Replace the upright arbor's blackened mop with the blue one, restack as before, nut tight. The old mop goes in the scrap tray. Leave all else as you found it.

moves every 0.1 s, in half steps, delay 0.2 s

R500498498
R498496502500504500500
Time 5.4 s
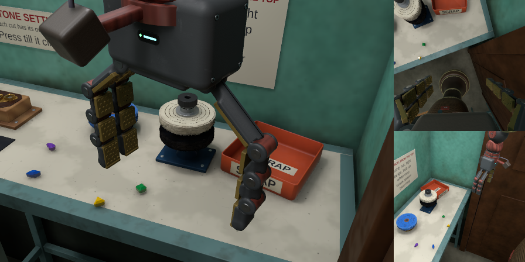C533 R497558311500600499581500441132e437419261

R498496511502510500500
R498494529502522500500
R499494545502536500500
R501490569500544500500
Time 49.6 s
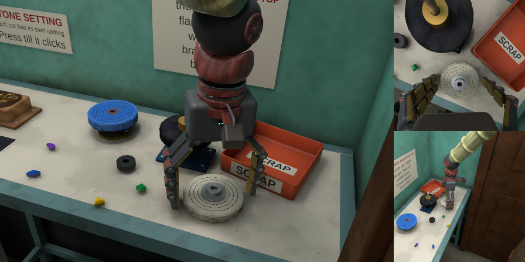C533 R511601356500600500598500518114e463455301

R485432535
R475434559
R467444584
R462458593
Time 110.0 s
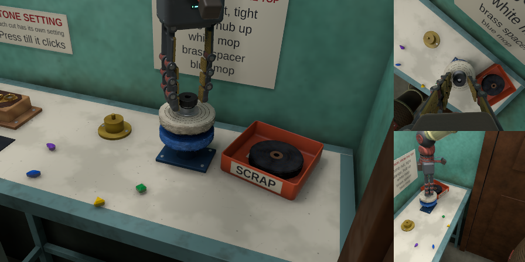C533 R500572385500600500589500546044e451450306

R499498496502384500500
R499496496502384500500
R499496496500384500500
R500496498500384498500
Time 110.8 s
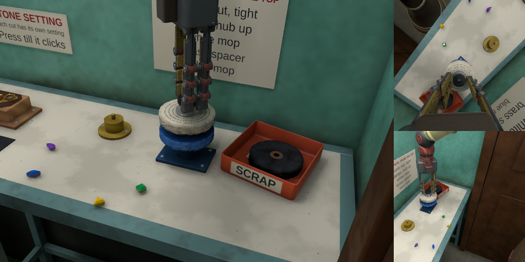C533 R499572385500600500449500586044e451450307

R502496498500490500500
Re506500511
hold
hold
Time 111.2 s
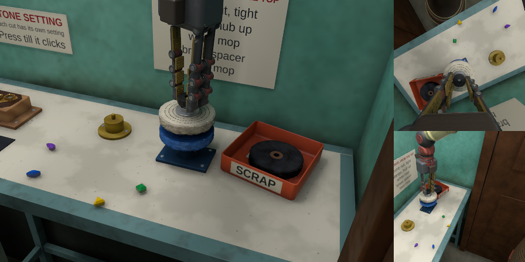C533 R499572385500600500427500568032e451450307

hold
hold
R499496496500544500500
R499496496500588500500
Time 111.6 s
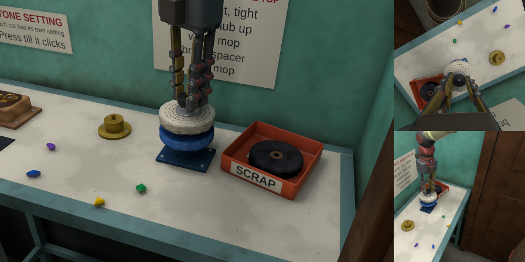C533 R499572385500600500427500568031e452449307

R499496496500612500500
R499496496500614502500
R501496496500614502500
R501496496500614502500
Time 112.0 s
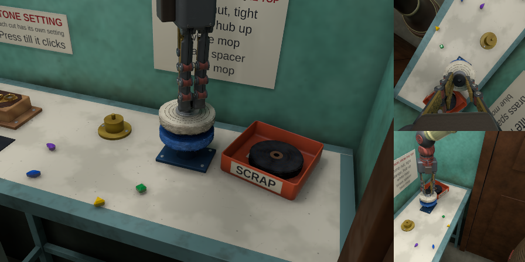C533 R499572385500600500476500597031e451449307

R501496496500614502500
R499496496500614502500
R499496496500614502500
R499496496500614502500
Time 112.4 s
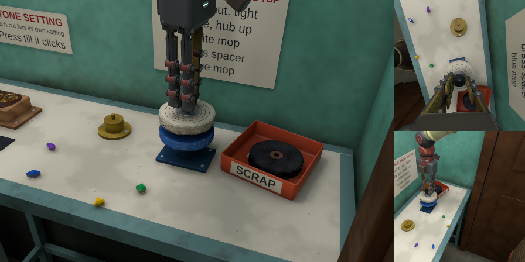C533 R499572385501600500553500585031e451449307

R499496496501614504500
R501496496503614504500
R501496496503614504500
R499496496501614504500
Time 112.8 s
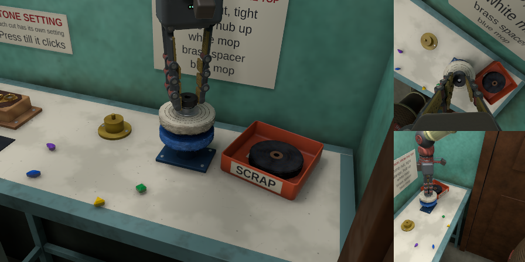C533 R499572385501600500598499521031e451449307

R499496496501614504500
R499496496501614504500
R499496496501614504500
R499496496503614504500
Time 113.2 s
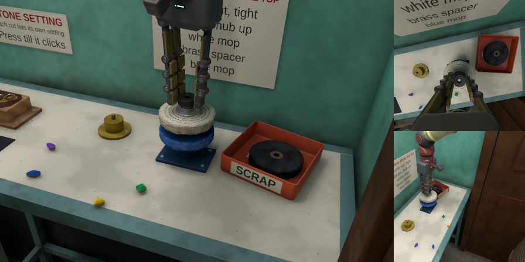C533 R499572385501600500583499445031e451449307

R499496496503616504500
R499496496503614504500
R499496496503614504500
R499496496504614501500
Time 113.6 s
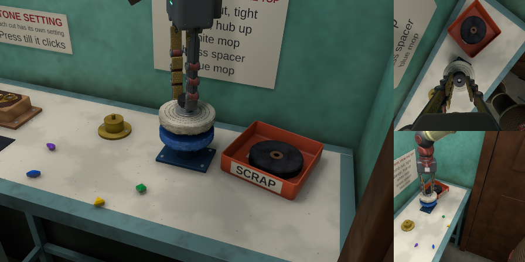C533 R499572385501600499518499402031e451449307

R499496496502616502500
R499496496502616502500
R502496498500600502500
R501498496500582500500
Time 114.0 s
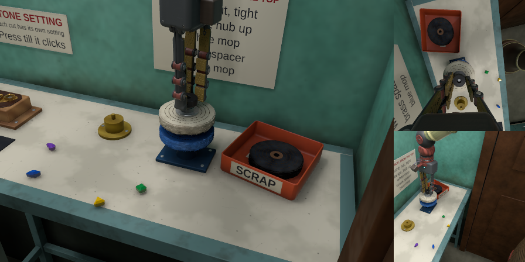C533 R499572385500600500444500417032e451449307

R501498496500572500500
R500498498500564500500
R502498498500544500500
hold
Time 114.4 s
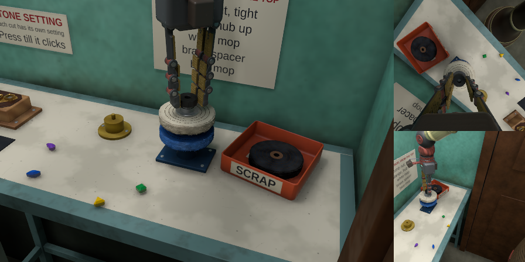C533 R499572385500600500409500459032e451449307

hold
R501496496500504500500
hold
R501496496500504500527
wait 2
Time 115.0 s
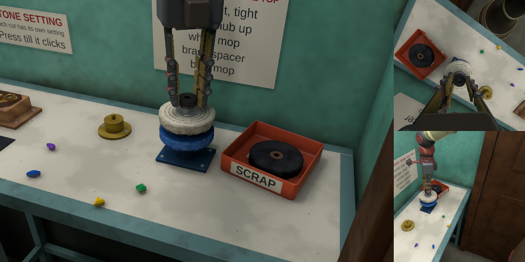C533 R499572385500600500404500470031e451450307

hold
hold
hold
hold
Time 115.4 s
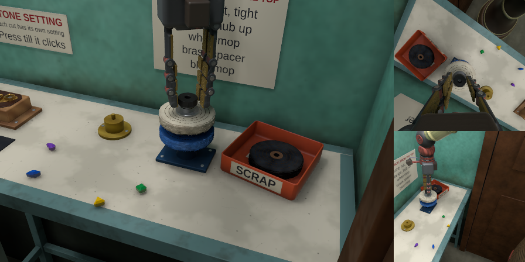C533 R500572385500600500404500472043e452450307

hold
R499492496
R499484496
R499470496
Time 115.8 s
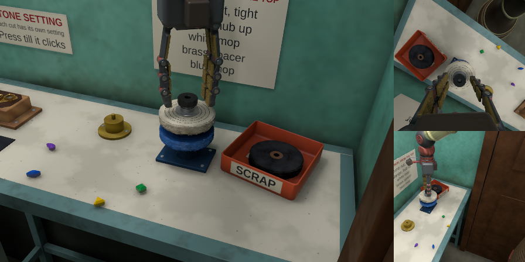C533 R500572385500600500404500472059e451450307

R500454498
R500440498
R499432496
R499432496
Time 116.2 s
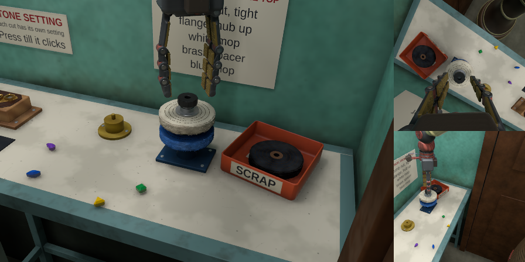C533 R499566385500600500404500472059e450447305

R501436496
R502448498
R502464498
R500478498
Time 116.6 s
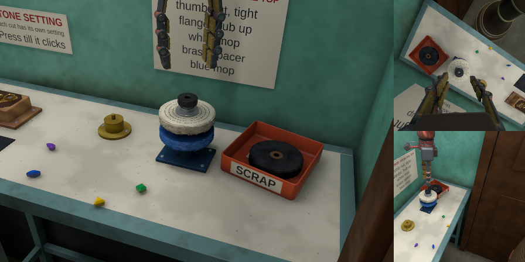C533 R499553385500600500404500472059e448442302

hold
hold
hold
hold
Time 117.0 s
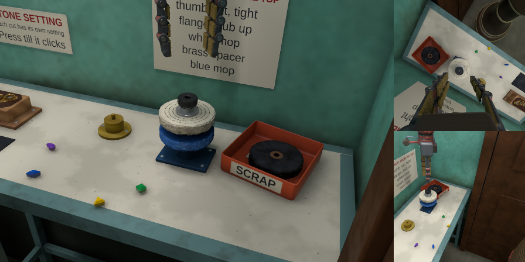C533 R499549385500600500404500472059e448441301

hold
hold
R501496494
hold
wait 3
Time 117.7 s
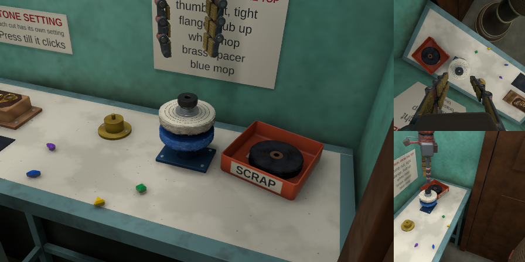C533 R500549385500600500404500472059e448441301

hold
hold
hold
hold
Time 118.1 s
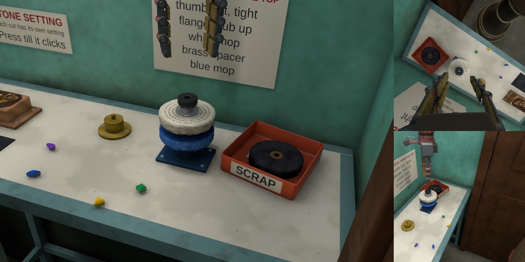C533 R500549385500600500404500472059e448441301

hold
hold
hold
hold
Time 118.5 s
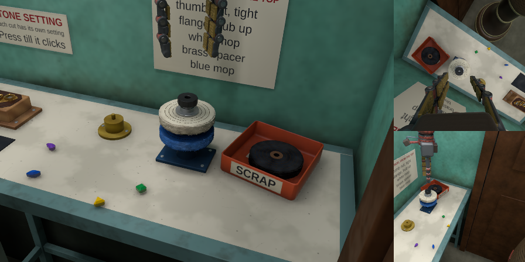C533 R500549385500600500404500472059e448441301

done
